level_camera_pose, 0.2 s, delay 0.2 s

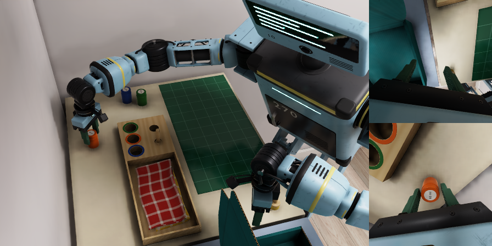R -331 1018 993, 0 100 0, -38 0 -93, 51. L 209 936 625, -1 100 0, 15 0 99, 69. Base. Camera 1066, 0 69 72, 100 -1 0
R417754498500600500462500407051 L552734406499600500515500599069 B500500500

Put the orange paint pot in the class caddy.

R417752498500600500462500407030
